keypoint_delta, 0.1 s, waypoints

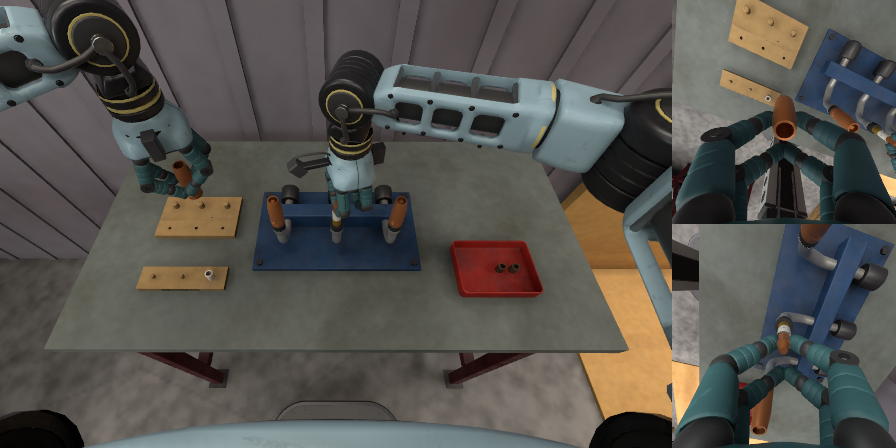R 21 451 337, 0 100 0, -28 0 96, 6, tips 19 -11 130, 19 11 131, -19 6 128, -19 -5 128. L -225 369 314, 0 100 0, 92 0 38, 16, tips 18 16 130, 19 -16 130, -19 -5 126, -19 5 126. Base. Head 0 57. Camera 632, 0 84 55, 100 0 0

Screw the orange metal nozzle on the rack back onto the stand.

R498499484481500508516500492t500527483i500460469m500467474r500533474 L500500500487500494513500505t500471484i499543467m500528478r500471477 B500500500 E504499
